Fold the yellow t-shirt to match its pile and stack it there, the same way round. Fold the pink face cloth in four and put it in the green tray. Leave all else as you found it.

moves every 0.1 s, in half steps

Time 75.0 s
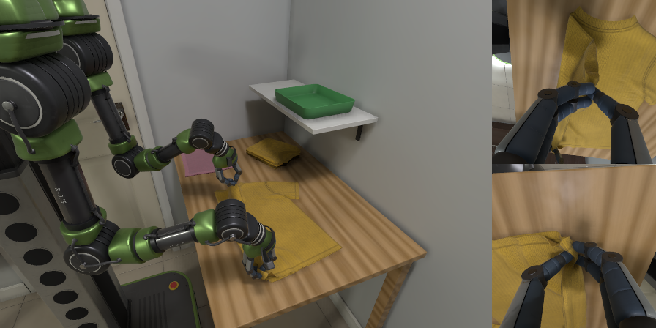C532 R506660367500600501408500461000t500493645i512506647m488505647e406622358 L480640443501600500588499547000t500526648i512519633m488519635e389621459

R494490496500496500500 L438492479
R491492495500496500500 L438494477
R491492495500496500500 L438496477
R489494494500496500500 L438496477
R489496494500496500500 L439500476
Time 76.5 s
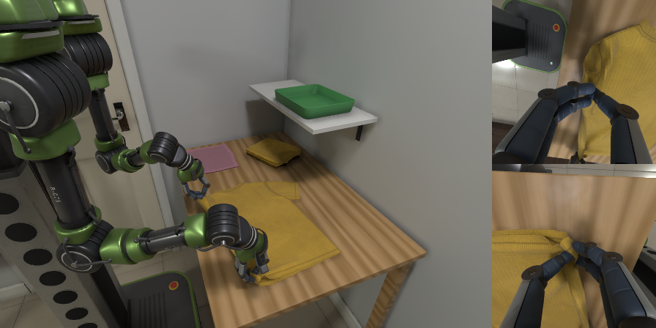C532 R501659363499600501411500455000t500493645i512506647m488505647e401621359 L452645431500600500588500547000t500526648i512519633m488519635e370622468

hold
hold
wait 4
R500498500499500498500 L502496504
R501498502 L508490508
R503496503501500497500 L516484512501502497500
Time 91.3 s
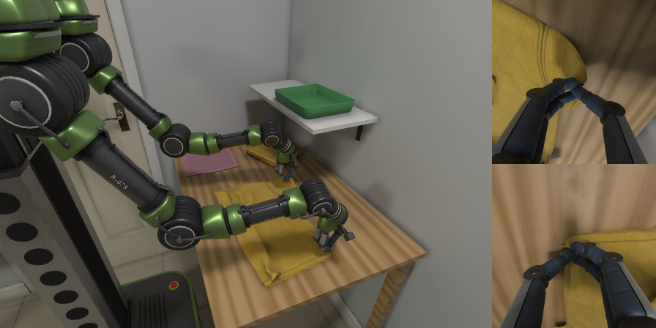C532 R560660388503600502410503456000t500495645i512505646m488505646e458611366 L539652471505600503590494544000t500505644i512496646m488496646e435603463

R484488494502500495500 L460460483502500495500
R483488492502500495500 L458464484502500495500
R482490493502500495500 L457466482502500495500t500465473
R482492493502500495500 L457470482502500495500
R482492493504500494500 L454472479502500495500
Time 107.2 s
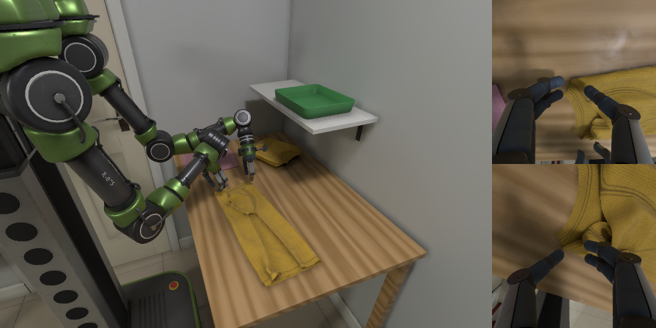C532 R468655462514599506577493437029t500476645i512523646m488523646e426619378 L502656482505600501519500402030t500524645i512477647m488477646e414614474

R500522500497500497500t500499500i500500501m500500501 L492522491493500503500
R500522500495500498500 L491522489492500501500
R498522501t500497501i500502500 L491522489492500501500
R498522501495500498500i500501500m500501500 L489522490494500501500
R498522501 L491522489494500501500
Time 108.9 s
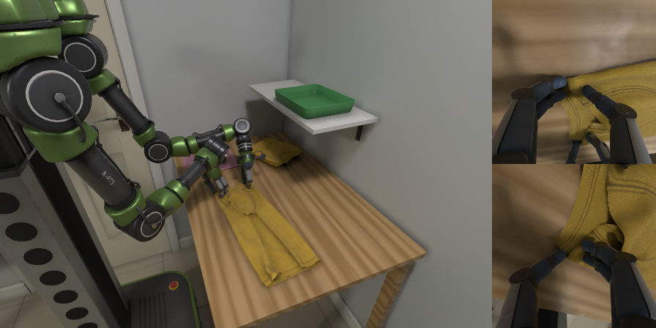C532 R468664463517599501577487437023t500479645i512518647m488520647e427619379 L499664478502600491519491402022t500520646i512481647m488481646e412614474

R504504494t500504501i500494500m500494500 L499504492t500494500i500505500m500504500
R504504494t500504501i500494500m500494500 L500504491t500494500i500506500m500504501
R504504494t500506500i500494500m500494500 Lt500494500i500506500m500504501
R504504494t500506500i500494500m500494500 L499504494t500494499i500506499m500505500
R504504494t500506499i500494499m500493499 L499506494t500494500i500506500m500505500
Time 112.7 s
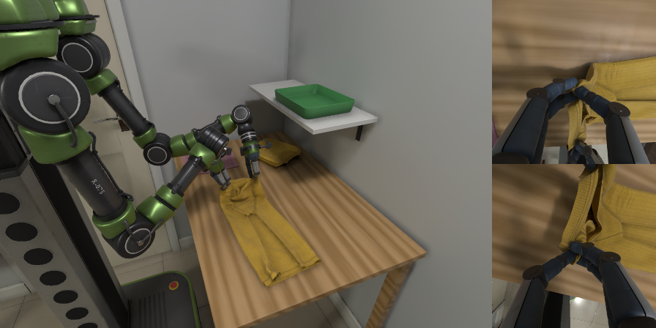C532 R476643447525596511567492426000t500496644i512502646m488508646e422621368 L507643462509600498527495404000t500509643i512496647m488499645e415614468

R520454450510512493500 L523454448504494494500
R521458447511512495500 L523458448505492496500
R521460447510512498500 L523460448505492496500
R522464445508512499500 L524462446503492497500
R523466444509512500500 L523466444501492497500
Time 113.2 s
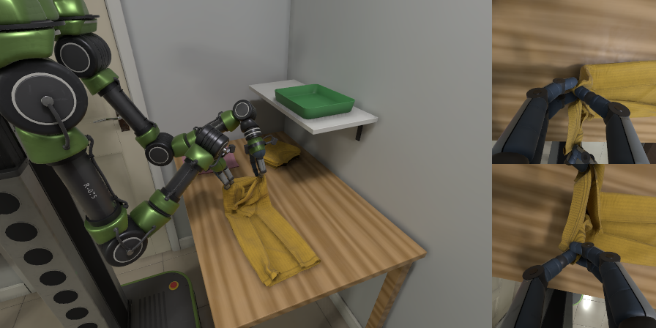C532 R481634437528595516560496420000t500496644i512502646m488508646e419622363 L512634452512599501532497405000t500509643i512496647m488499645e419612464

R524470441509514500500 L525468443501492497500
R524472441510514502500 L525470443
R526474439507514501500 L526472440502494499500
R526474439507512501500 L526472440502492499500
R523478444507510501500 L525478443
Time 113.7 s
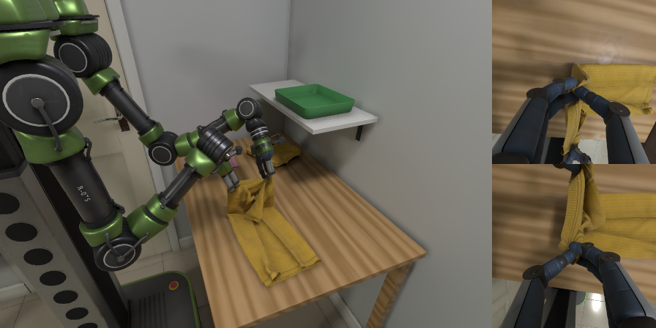C532 R487628425529594520552502415000t500496644i512501646m488508646e417622361 L518628440513599503537498407000t500509643i512496647m488499645e425609459

R520482450507510501500 L522482451501494497500
R515488460 L515488460501496497500
R511492471503506501500 L511490471
L505494482
R501498493
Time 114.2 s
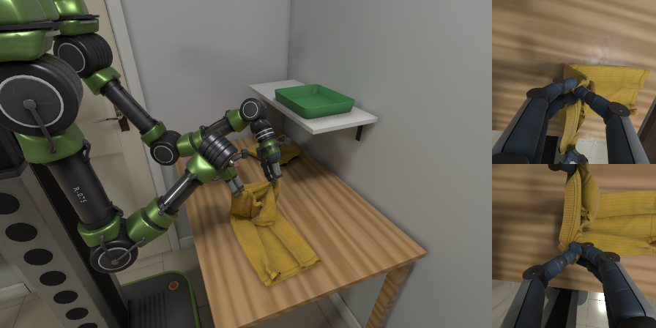C532 R491626417529593522548506412000t500496644i512501646m488508646e417622360 L521626432514599504540499408000t500509643i512496647m488499645e429606456

Ri500472481 L499498498
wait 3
L498498501500498500500
R496498502
hold
L498498501500500500500
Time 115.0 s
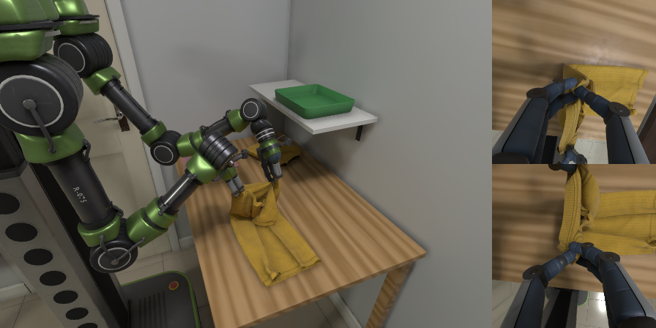C532 R491626416529593521547505412000t500496644i512501646m488508646e417622360 L522626431514599504540499408000t500509643i512496647m488499645e429606456

hold
hold
R500492496502502499500 L500492496
R503486488504504498500 L504484489500498500500
R507476477506506499500 L508474479
R511470469506506499500 L513468470502496499500
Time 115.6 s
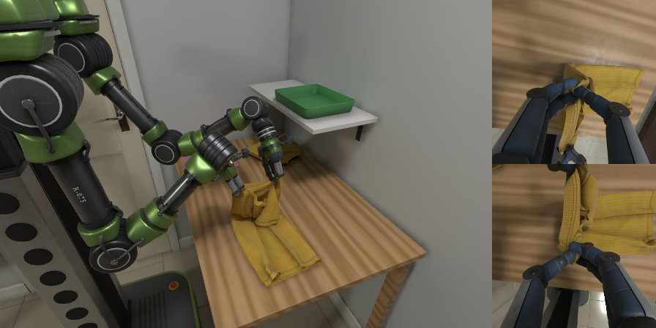C532 R491623414530593523546507411000t500496644i512501646m488508646e417622360 L523623429513599505541499409000t500509643i512496647m488499645e430605455

R515468459508508499500 L517468460502496499500
R518470451510510498500 L522470451502494499500
R522482445510512498500 L524480446500494500500
R523494442509512500500 L525492443500492500500
R524508441509512500500 L526506440500492500500
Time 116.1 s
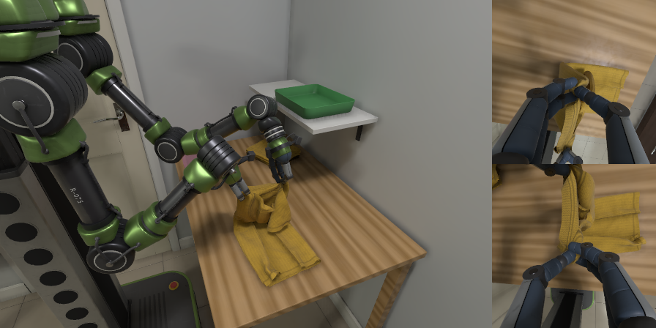C532 R496619404532591527539513409000t500496644i512500645m488508646e417622359 L528619419513599506545500411000t500509643i512496647m488499645e436601450

R526520439510512502500 L526518440500492500500
R526528439510514502500 L526526440502492499500
R526534440510514502500 L526532440502492499500
R525534443508512503500 L525534443
R524538446508512503500 L524536446500494500500
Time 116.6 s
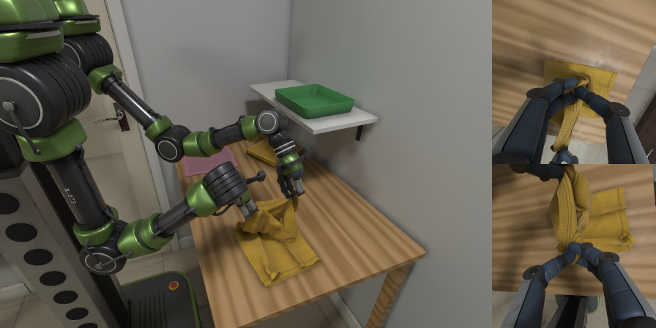C532 R502626392533589531531521407000t500496644i512500645m488508646e414622358 L534625407512599508549501413000t500509643i512496647m488499645e439596443

R521540449507510506500 L522540451500494500500
R520544452505510507500 L520544452500492500500
R519546454505510507500 L519546454
R519550454503510507500 L518550457501494497500
R518552457506510508500 L518550457501494497500
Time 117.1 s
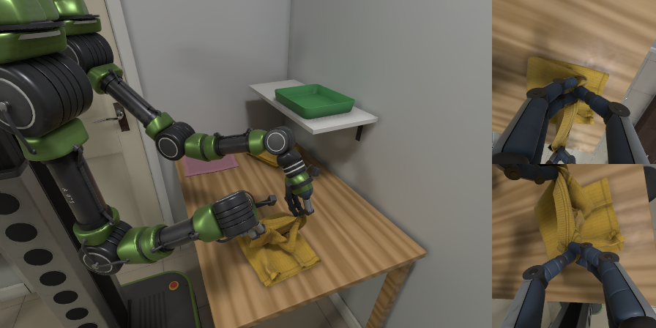C532 R507635381531590532523526406000t500496644i512499645m488508646e414622358 L539635397511599509553502415000t500509643i512496647m488499645e443591438

R516554458504510509500 L517554460501494497500
R515554460504510509500 L517552460500494500500
R516554462502508510500 L516554462500494500500
R514550468501506508500 L514548468
R512542473501506506500 L510542474499496498500
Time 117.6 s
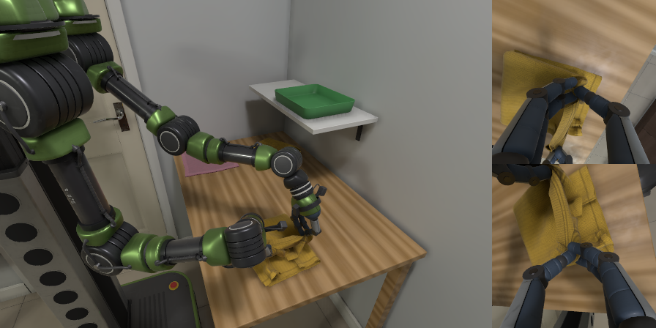C532 R511647374527590533516530406000t500496644i512499645m488508646e416622358 L543646389510599510556503417000t500509643i512496647m488499645e447583433

R508534479502504504500 L506534480
R504524485502504504500 L504524485499498498500
R500514491 L503512492
hold
hold
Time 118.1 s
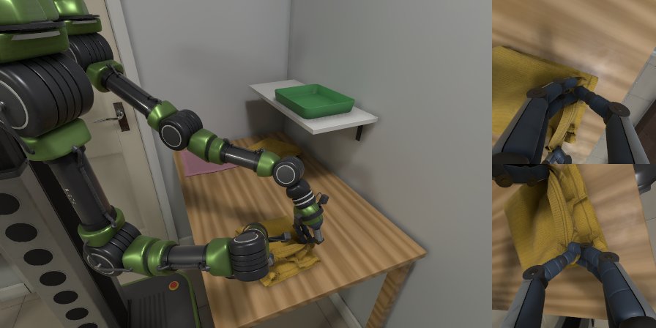C532 R512651371525591533513531406000t500496644i512499645m488508646e418622357 L544651386511599510557502418000t500509643i512496647m488499645e450578430

hold
hold
L496498502
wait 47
R499502498498500501500 L498502501
R500506496497500503500 L501508497501500497500
R503512492496500506500 L501514493500500496500
R504514489494500507500 L503520488499502494500
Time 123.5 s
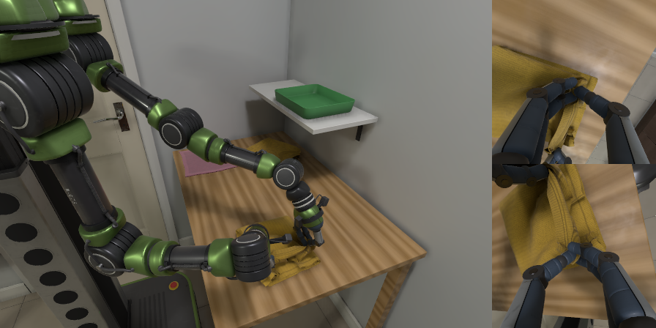C532 R512652370524592532512530405000t500496644i512499645m488508646e419622357 L544653385512599510557502418000t500509643i512496647m488499645e451576429

R503518488494500507500 L505524487497502493500
R503518486492500508500 L503524488496502491500e522458486
R501516488494502507500 L500520491e519458488
R502512490496502506500 L498514495499500494500e517462488
R500506496497500503500 Le514470492
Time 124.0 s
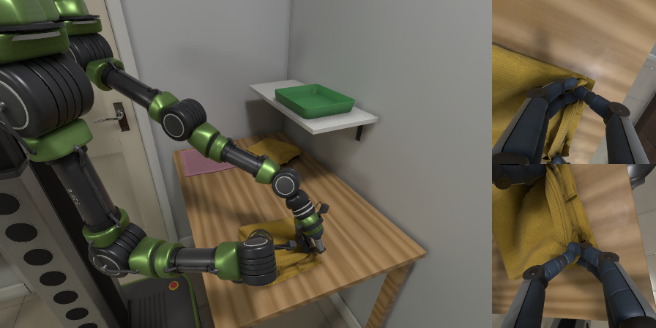C532 R513656367519594529510527404000t500496644i512499645m488508646e421622356 L546657383517598509556498417000t500509643i512496647m488499645e454568426

hold
L495498502
hold
hold
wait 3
R497498499497502499500t500528479i500479485m500474485 Lt500471481i500526483m500521486
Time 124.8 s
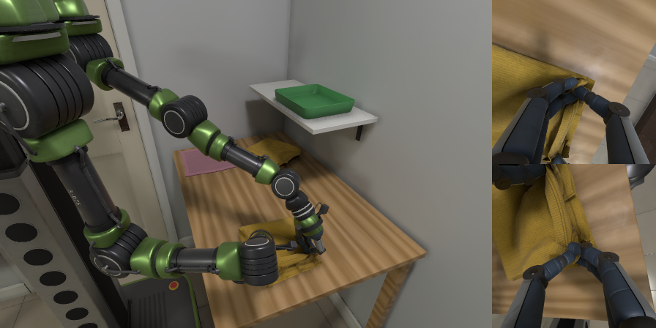C532 R514656367519594528511526404000t500496644i512499645m488508646e422622356 L546658383517598509556498417000t500509643i512496647m488499645e455566426

R499498498496502500500t500509493i500498496m500491495 Lt500489494i500507494m500503496
Rt500486501i500518501m500510500 Lt500510501i500486499m500484501e499504503
Rt500479502i500524502m500516501 Lt500517503i500481500m500478502
Rt500477503i500526502m500518501 Lt500520503i500480500m500477502
Rt500487502i500513501m500511501 Lt500511502i500488501m500488502
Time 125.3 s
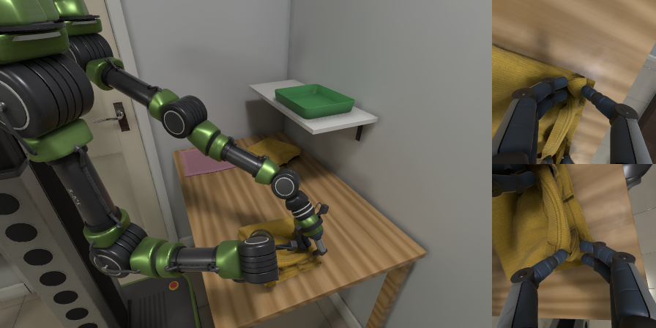C532 R514656367519595526510525404025t500478645i512520646m488521646e422622356 L546658383517598509556498417026t500523645i512480646m488479646e455566426

Rt500496500i500504500m500504500 Lt500503500i500496500m500496500
Rt500501500 Lt500499500m500501500
Rm500499500 Lt500496499i500502500m500503499
Lt500492498i500505499m500506499
Lt500489497i500508498m500508498
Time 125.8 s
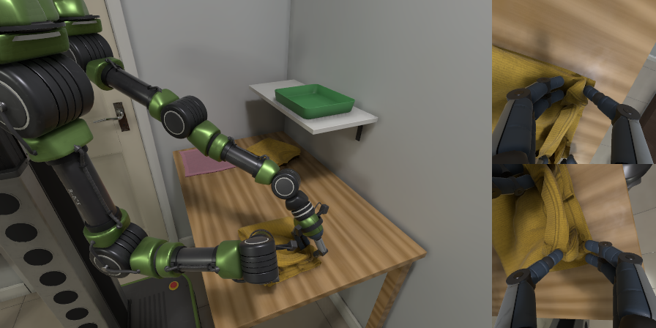C532 R514656367519595526510525404032t500475645i512525646m488524646e422622356 L546658383517598509556498417025t500521644i512478646m488479646e455566426

Lt500493498i500506499m500506499
Lt500498500i500503500
hold
Lm500500501
Lt500501501i500499501m500499501
Lt500502501
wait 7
Lm500499500
hold
L496498502499502498500e493518505
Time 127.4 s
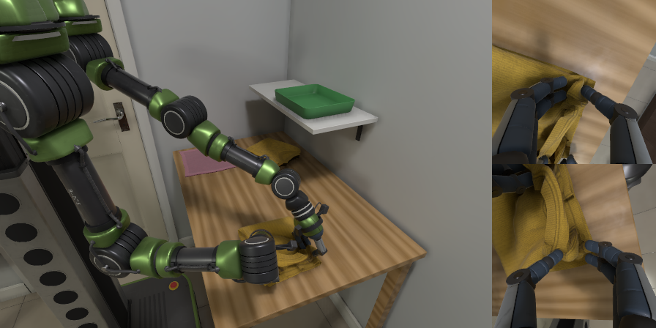C532 R514656367519595526510525404032t500475645i512525646m488524646e422622356 L546658383517598509556498417020t500519645i512481646m488482646e455566426

R498494501498500496500 L496496500496502495500
R496490502497498493500 L491494500492504492500
R496484502495498489500 L488492499490504487500
R495480502493498488500 L487488495486506484500
R496480502492498486500 L492488491484504483500
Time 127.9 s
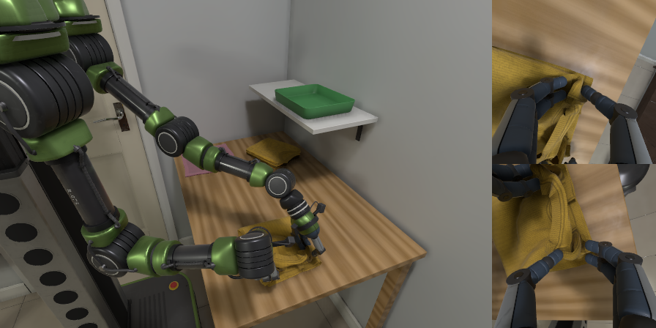C532 R514654367524594524512521403032t500475645i512525646m488524646e420622357 L545657382524597503553489416021t500519645i512481646m488481646e446583430

R496482502492496486500 L496490486481504486500
R496484502491496484500 L501492482482502488500
R497486503491496484500 L504492479481500491500
R498488505489496485500 L505492476481500491500
R497490508487494486500 L504492474481500491500
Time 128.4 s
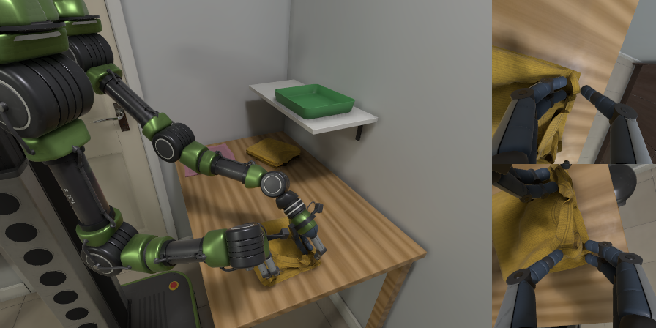C532 R514651367533592518517513402032t500475645i512525646m488524646e416622358 L546655377532594490551474418021t500519645i512481646m488481646e442590433

R496490511487494486500 L505494476483500492500
R495492513485494485500 L505494476485500491500
R495492518485494485500 L506492478486500493500t500506501i500495501m500495501
R495494518485492485500 L506492478488500492500
R494494516486494489500 L505492482489500494500i500496500
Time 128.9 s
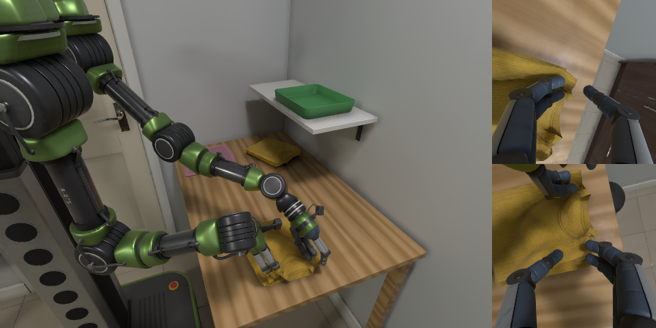C532 R513650370542590510522501402032t500475645i512525646m488524646e411622359 L548654372537591480549463421029t500524645i512477647m488478647e442589432

R495496513489494490500 L503494488
hold
hold
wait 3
L496496500
L494496501
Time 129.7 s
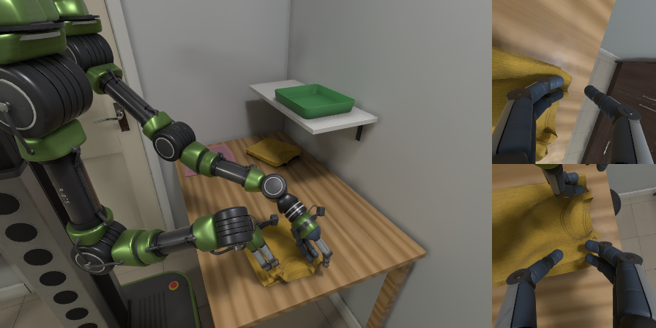C532 R513650371545589508524496403032t500475645i512525646m488524646e409622359 L548654370537590478549461422031t500525646i512476647m488477647e443588432

hold
hold
hold
hold
R498492501e504494498 L498490501e502492499
R498478501e504480498 L498476501e502478499
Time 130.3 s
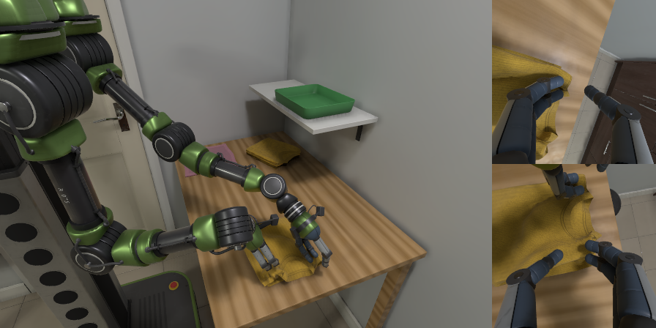C532 R513649371545589508524496403032t500475645i512525646m488524646e409622359 L548653370537590478549461422031t500525646i512476647m488477647e442589432

R498458501e504464500 L498456501e500464500
R498440501e506452499 L496438502e498456501
R498434501e506448499 L496434502e496450502
R498438501e504446500 L496440502e498448501
R498446501e502448499 L496446502e502446499
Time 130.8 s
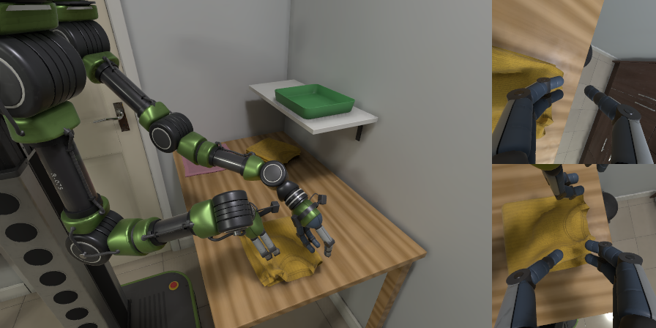C532 R513638371545589508524496403032t500475645i512525646m488524646e410614359 L548642370538590478549461422031t500525646i512476647m488477647e442581432

R498452501e500448500 L496450502e502444499
R498462501e498448501 L496458502e505440498
R496476502
hold
hold
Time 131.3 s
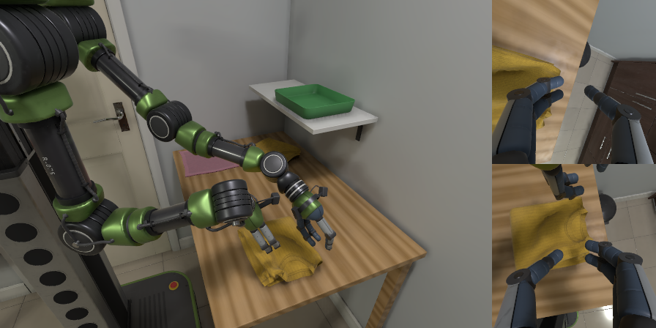C532 R513632371545589508524496403032t500475645i512525646m488524646e409605359 L548636370537590478549461422031t500525646i512476647m488477647e442571432

hold
R499500503499496498500t500498500i500502500m500503500 L498496505501504497500t500501500i500499500m500498500
R501502502498492496500t500489500i500510500m500511500 L495496509505508496500t500510500i500490500m500490500
R503506501499484492500t500481500i500518500m500519500 L492498517510516493500t500518500i500482500m500482500
R503508501497478488500 L489498520516522493500t500517500i500483500m500483500
R504512500497470484500i500510500 L486500528522530490500
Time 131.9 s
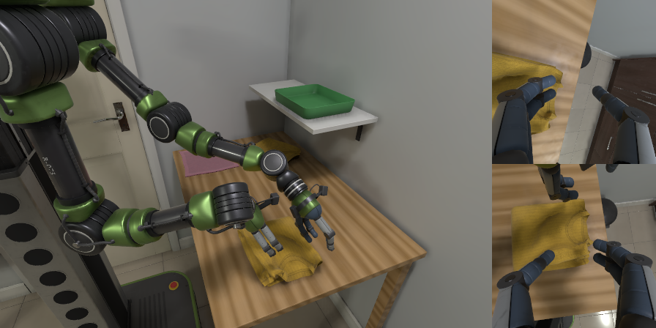C532 R514633371548587510531495405063t500459645i512539646m488539647e409605359 L547636372539590480542463417060t500540646i512462647m488462647e442573433

R506514499496466480500 L485498531525536487500
R507516501496462480500t500499500m500501500 L483500536527540486500
R508516503495460478500 L481500537527540486500
R510516502495460478500 L481500537527540488500
R510516502495460478500 L481500537529540487500
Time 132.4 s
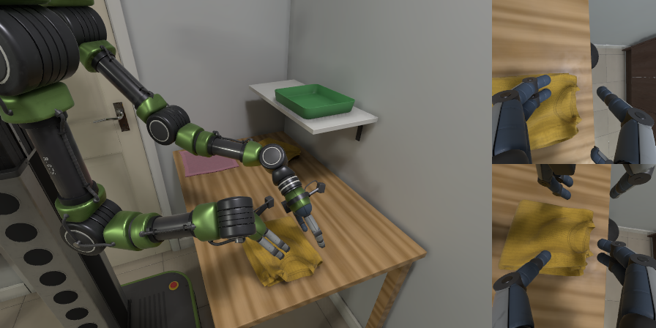C532 R516636371556580522553486416070t500456645i512543646m488543646e410605359 L545637379542590486515478404069t500544646i512457647m488457647e439577437

R510514502496460480500 L481502537529542487500
R511512504496460480500 L479504537529542485500
R512512503496460480500 L478502536527542486500
R512510503495462478500 L477502536529540485500
R512510503493462479500 L477502538529540487500
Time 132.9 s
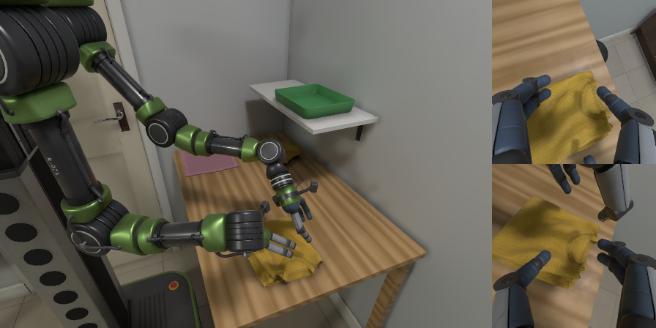C532 R519639372559573536572474435070t500456645i512543646m488543646e415605358 L541637386548587490484498401069t500544646i512457647m488457647e436580440

R512508503493462479500 L477502538529540487500
R513506505488460481500 L477504538529540487500
R514504507484462483500 L477502536527540488500
R515504509480462485500 L473504538529540487500
R515502509478462485500 L470504537529540487500
